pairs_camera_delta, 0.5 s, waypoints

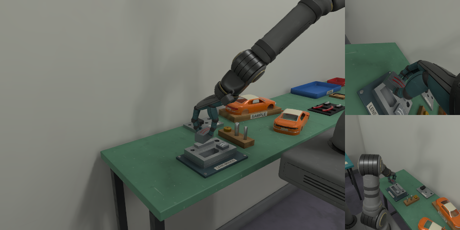R 91 43 728, 1 94 35, -77 -21 60, 23, tips 12 21 104, 20 57 105, 5 57 105. Base. Camera 413, -2 -94 -35

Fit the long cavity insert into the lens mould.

position x=+18 y=+32 z=+31 rotation rx=+0.4 ry=+13.5 rz=+4.9 grip=-15 thumb thumb_x=+1 thumb_y=+16 thumb_z=-4 index index_x=-1 index_y=-8 index_z=-2 middle middle_x=+0 middle_y=-7 middle_z=-2 | base forward=+0 left=+0 turn_left=+0.0
